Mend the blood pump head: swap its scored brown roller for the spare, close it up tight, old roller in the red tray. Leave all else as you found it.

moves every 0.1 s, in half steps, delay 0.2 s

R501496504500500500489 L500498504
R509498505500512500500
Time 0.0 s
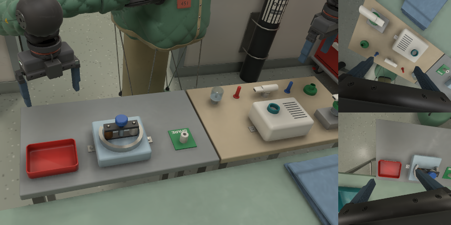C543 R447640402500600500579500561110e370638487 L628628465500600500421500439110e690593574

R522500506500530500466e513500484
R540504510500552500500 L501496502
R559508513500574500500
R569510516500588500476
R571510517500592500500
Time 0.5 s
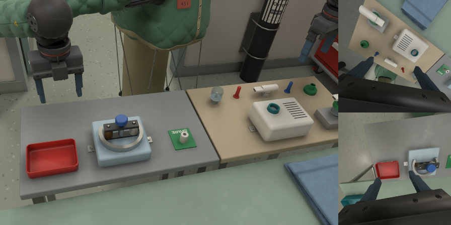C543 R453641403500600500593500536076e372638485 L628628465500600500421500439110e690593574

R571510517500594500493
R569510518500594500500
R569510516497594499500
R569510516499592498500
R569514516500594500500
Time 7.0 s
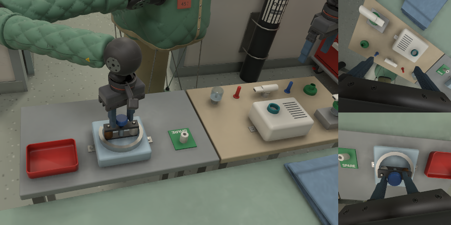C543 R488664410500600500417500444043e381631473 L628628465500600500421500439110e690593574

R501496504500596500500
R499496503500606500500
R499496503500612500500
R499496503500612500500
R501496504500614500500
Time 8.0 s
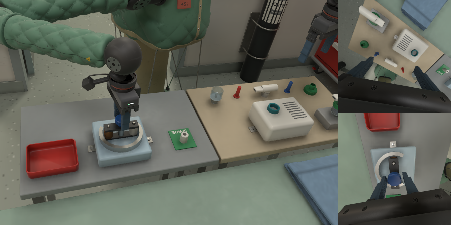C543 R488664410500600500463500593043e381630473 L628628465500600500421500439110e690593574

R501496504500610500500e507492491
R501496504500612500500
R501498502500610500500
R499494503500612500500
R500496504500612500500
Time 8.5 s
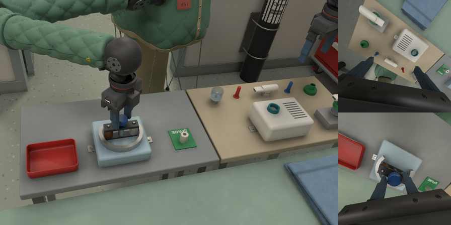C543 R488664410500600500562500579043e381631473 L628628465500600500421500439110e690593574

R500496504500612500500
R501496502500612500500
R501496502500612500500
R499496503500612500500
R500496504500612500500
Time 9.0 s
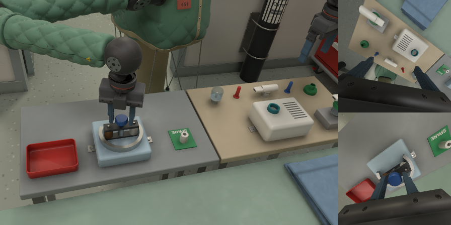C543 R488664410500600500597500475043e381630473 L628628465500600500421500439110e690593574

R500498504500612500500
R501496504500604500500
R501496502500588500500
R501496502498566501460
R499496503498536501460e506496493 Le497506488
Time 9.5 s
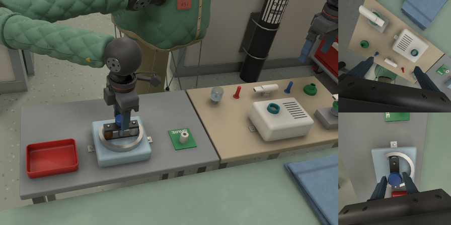C543 R488664410500600501531501405043e381630473 L628628465500600500421500439110e690593574

R500496504500512500460
R500498504500504500490
R500498504500502500490
R500498504500500500490
hold
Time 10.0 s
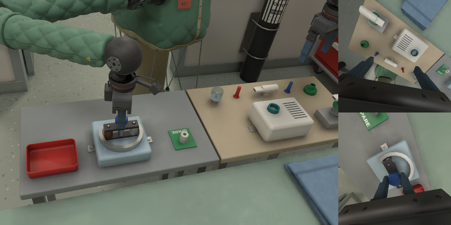C543 R488664410500600500508500400032e381630473 L628628465500600500421500439110e690593574

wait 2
R500498504500452500500
R500498504500406500500
R500498504500386500500
R500498504500386500500
R500500504500386500500
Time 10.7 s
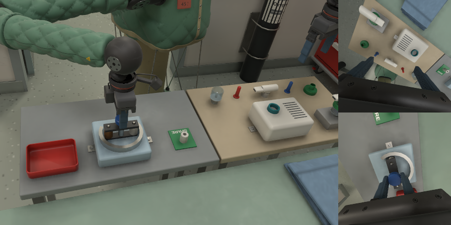C543 R488664410500600500549500413032e381630473 L628628465500600500421500439110e690593574

R500500504500386500500
R500500504500386500500
R500500504500384500500
R500500504500384500500
R500500504500384500500
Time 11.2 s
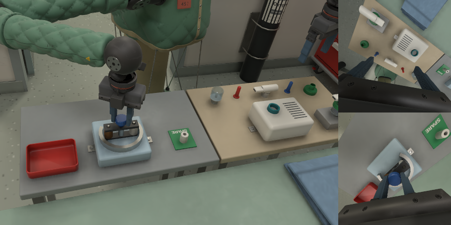C543 R488664410500600500600500498032e381630473 L628628465500600500421500439110e690593574

R500500504500386500500
R500500504500386500500
R500500504500384500500
R500500504500386500500
R500500504500388500500
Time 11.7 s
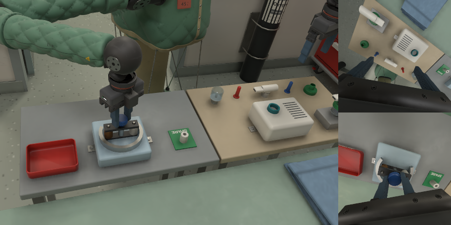C543 R488664410500600500551500586032e381630473 L628628465500600500421500439110e690593573

R500500504500384500500
R500500504500386500500
R500500504500386500500
R500500504500384500500e506498493 Le497506488
R500500504500386500500
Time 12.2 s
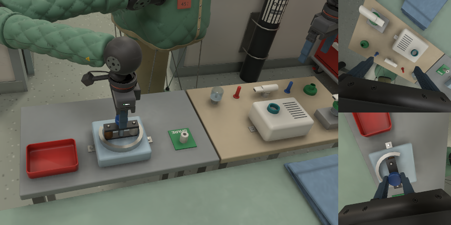C543 R488664410500600500451500587032e381630473 L628628465500600500421500439110e690593574

R500500504500368500500
R500500504500356500500
R500500504500366500500
R500500504500378500500
R500500504500402500500
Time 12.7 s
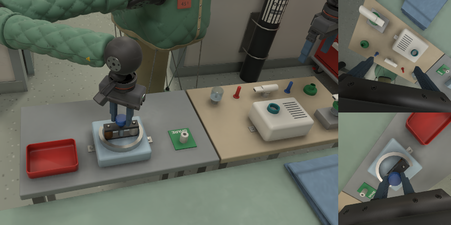C543 R488664410500600500401500517032e381630473 L628628465500600500421500439110e690593573

R500500504500426500511
R500500504500456500500
R500500504500490500500
R499496503500542500500
R501494502500588500500
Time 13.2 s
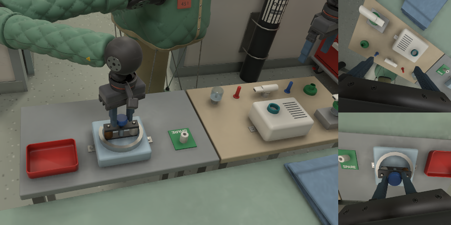C543 R488664410500600500419500441043e381630473 L628628465500600500421500439110e690593573

R501494504500610500500
R501496504500610500500
R500496504498612501500
R499496503498610501500
R501496502500612500500
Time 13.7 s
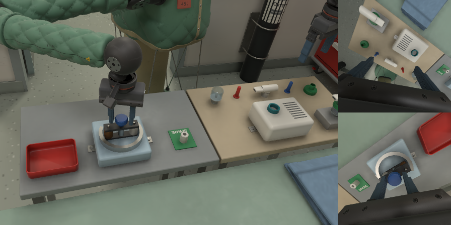C543 R488664410500600500402500521043e381630473 L628628465500600500421500439110e690593574

R501496502500612500500
R501496504500614500500
R500496504500612500500
R499496503500612500500
R499496503500612500500
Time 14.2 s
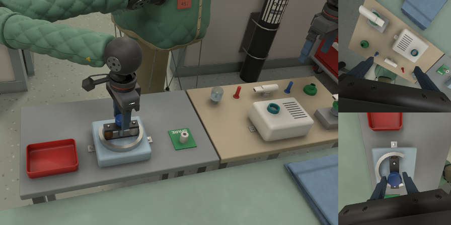C543 R488664410500600500469500595043e381630473 L628628465500600500421500439110e690593573

R501498504500612500500
R501498504500610500500
R499496503500610500500e508496493 Le496504489
R499494503500612500500
R500498504500624500500
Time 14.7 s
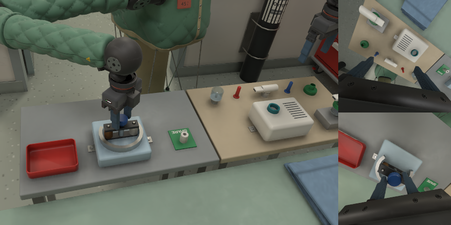C543 R488664410500600500566500575043e381630473 L628628465500600500421500439110e690593574

R501496504500626500500
R501496502500616500500
R501496502500614500500
R499496503500612500500
R500496504500612500500
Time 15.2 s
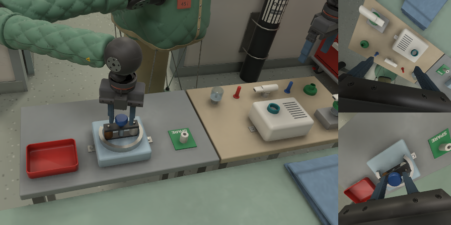C543 R488664410500600500598500480043e381630473 L628628465500600500421500439110e690593574

R500496504500610500500
R501496502500610500500
R501496502500592500500
R501496504498570501460
R500496504498540501460
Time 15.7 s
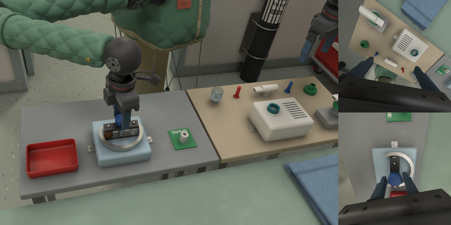C543 R488664410500600501541500409043e381630473 L628628465500600500421500439110e690593574

R499496503500516500460
R500496504500504500490
R500496504500500500490
R500496504500498500490
hold
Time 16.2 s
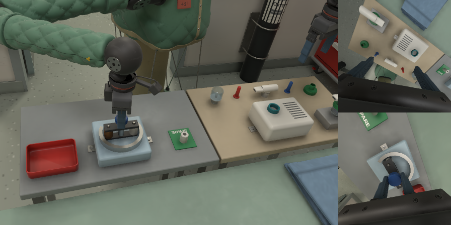C543 R488664410500600500508500400032e381630473 L628628465500600500421500439110e690593574

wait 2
R500496504500454500500
R500496504500406500500
R499496503500388500500
R499496503500388500500
R499496503500388500500
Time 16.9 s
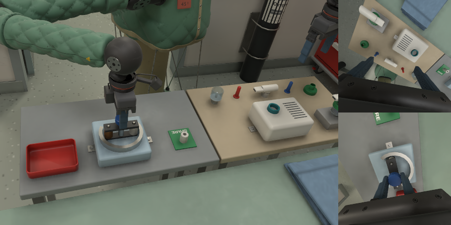C543 R488664410500600500550500413032e381630473 L628628465500600500421500439110e690593574

R499496503500386500500
R499496503500388500500
R499496503500386500500
R499496503500388500500
R499496503500388500500
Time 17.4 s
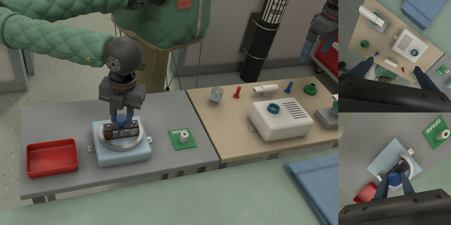C543 R488664410500600500600500500032e381630473 L628628465500600500421500439110e690593574

R499496503500386500500
R499496503500388500500
R500496504500388500500
R501496504498388501500
R501496504500388500500
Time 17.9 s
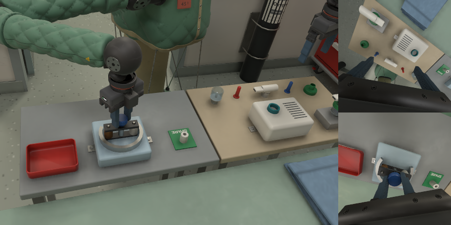C543 R488664410500600500550500586032e381630473 L628628465500600500421500439110e690593574

R500496504500388500500
R500496504500388500500
R500496504500388500500
R500498504500388500500e504494494
R500498504500388500500
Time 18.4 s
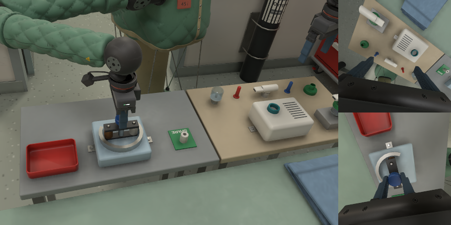C543 R488664410500600500450500587032e381630473 L628628465500600500421500439110e690593574

R500498504500388500500
R500498504500388500500
R500498504500388500500
R500498504500392500500
R500498504500408500500
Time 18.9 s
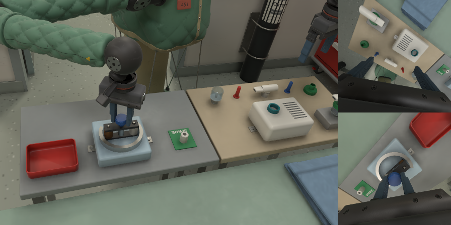C543 R488664409500600500400500500032e381630473 L628628465500600500421500439110e690593574

R500498504500428500511
R500496504500460500500
R500496504500492500500
R500496504500542500500
R499496503500588500500
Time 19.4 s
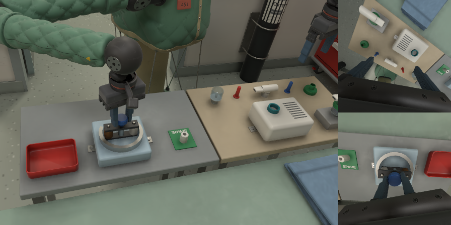C543 R488664410500600500419500441043e381630473 L628628465500600500421500439110e690593574

R501496502500608500500
R501496504500612500500
R500496504500612500500
R499496503500610500500e506494493 Le497506488
R499496503500614500500
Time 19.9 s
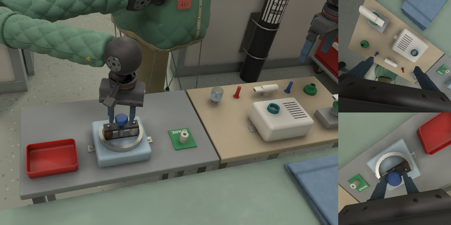C543 R488664410500600500401500511043e381630473 L628628465500600500421500439110e690593574

R501500502500628500500
R501498502500630500500
R501494504500622500500
R500496504500612500500
R500496504500612500500
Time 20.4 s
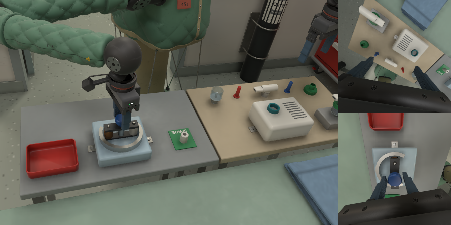C543 R488664409500600500470500595043e381630473 L628628465500600500421500439110e690593573

R499496503500612500500
R501496502500612500500
R501498502500614500500
R500496504500610500500
R500496504500610500500
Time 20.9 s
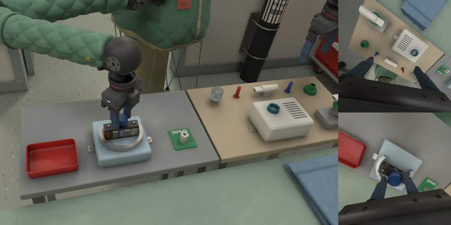C543 R488664410500600500568500574043e381630473 L628628465500600500421500439110e690593573

R499496503500612500500
R501496502500612500500
R501496504500610500500
R500496504500612500500
R500496504500612500500
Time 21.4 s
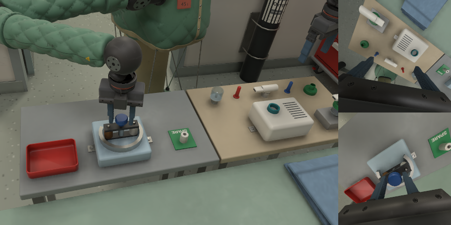C543 R488664410500600500598500479043e381630473 L628628465500600500421500439110e690593573

R499496503500612500500e506494493 Le496504489
R501496502500610500500
R501498502500606500500
R501496502500582500460
R500494504500544500460
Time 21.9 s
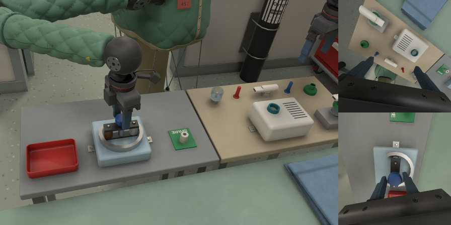C543 R488664410500600500536500407043e381630473 L628628465500600500421500439110e690593574

R500496504500516500460
R500496504498502501490
R500496504498500501490
R500496504500500500490
hold
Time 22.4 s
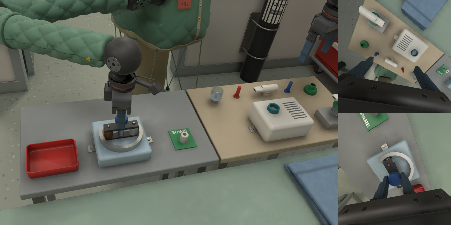C543 R488664410500600500508500400032e381630473 L628628465500600500421500439110e690593574

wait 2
R500496504500452500500
R500496504500406500500
R500496504500390500500
R500496504500388500500
R500496504500384500500
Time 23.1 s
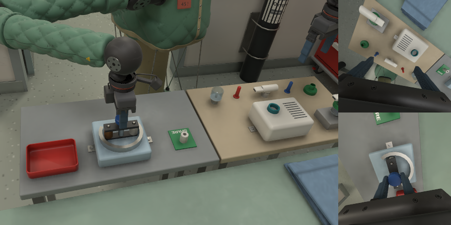C543 R488664410500600500549500413032e381630473 L628628465500600500421500439110e690593574

R500496504500384500500
R500496504500386500500
R500496504500386500500
R500496504500386500500
R500496504500384500500
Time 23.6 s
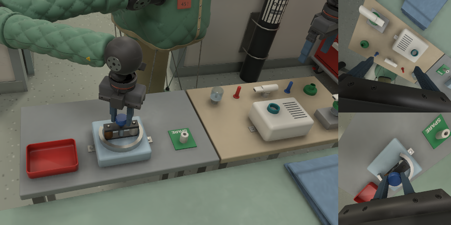C543 R488664410500600500600500498032e381630473 L628628465500600500421500439110e690593574

R500496504500386500500
R500496504500384500500
R500496504500386500500
R500496504500388500500
R500496504500386500500e505492491
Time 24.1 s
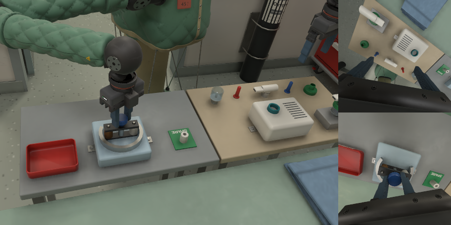C543 R488664410500600500551500586032e381630473 L628628465500600500421500439110e690593574

R500496504500386500500
R500496504500384500500
R500496504500384500500
R500498504500386500500
R500498504500386500500
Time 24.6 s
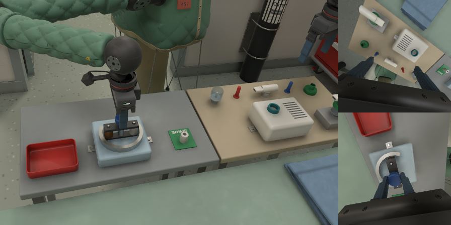C543 R488664410500600500451500587032e381630473 L628628465500600500421500439110e690593574

R500498504500386500500
R500498504500386500500
R500498504500388500500
R500498504500390500500
R500498504500404500500
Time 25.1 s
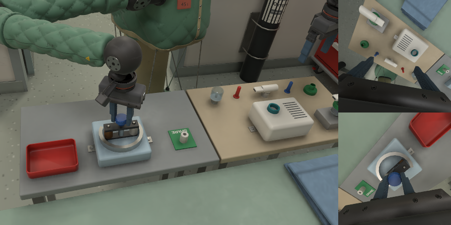C543 R488664410500600500401500512032e381630473 L628628465500600500421500439110e690593574

R500498504500424500511
R500496504500458500500
R500496504500490500500
R500496504500542500500
R501496502500586500500e505490491
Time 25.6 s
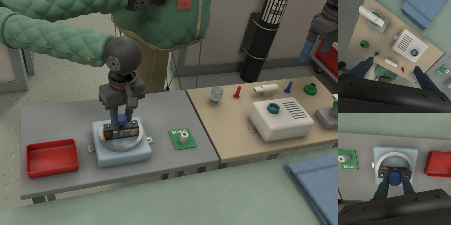C543 R488664410500600500419500442042e381630473 L628628465500600500421500439110e690593574

R501496502500608500500
R501498502500612500500
R501494502500612500500
R500496504500612500500
R500496504500612500500
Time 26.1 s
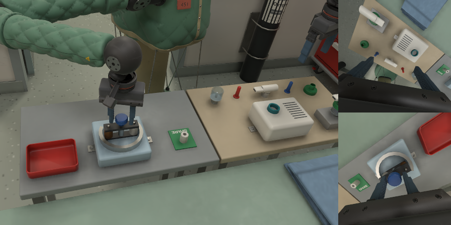C543 R488664409500600500402500521043e381630473 L628628465500600500421500439110e690593574

R499496503501614502500
R499496503501610502500
R501496504500612500500
R501498504500610500500
R499496503500610500500
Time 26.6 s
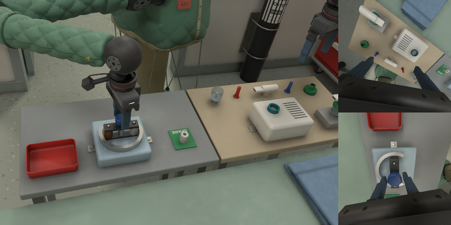C543 R488664410500600500470500595043e381630473 L628628465500600500421500439110e690593574

R499496503500610500500
R500496504500612500500e506492493 Le497506488
R500496504500612500500
R500498504500626500500
R501498502500626500500
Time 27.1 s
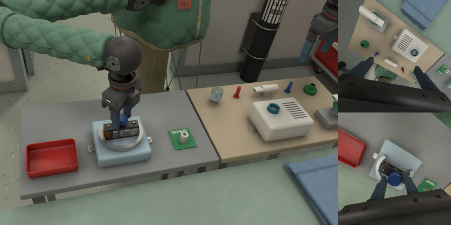C543 R488663410500600500561500579043e381630473 L628628465500600500421500439110e690593573

R501494502500614500500
R499496503500612500500
R500496504500612500500
R501496504500610500500
R501496504500610500500
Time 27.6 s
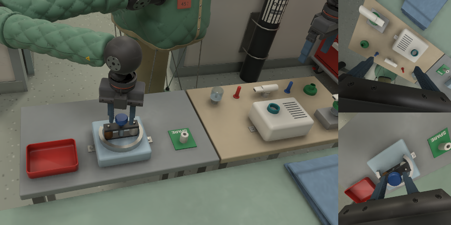C543 R488664410500600500598500478043e381630473 L628628465500600500421500439110e690593573

R499496503500610500500
R499496503500610500500
R501496502500592500500
R501496504500570500460
R500496504500542500460
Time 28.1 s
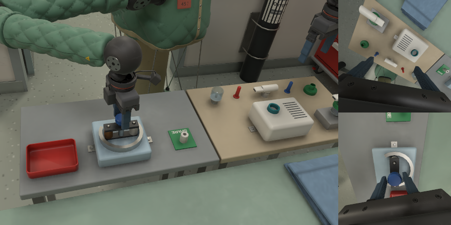C543 R488664410500600500534500406043e381630473 L628628465500600500421500439110e690593573

R499496503500514500460
R499496503500502500466
hold
hold
hold
hold
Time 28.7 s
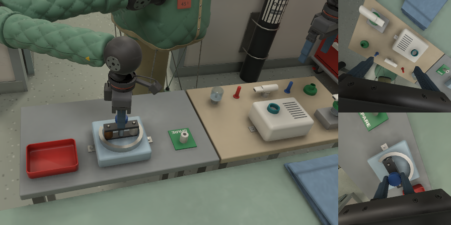C543 R488664410500600501508500400032e381630473 L628628465500600500421500439110e690593573

R500496504498454501500
R500496504498406501500
R499496503500390500500
R499496503500388500500
R499496503498390501500
R499496503500386500500
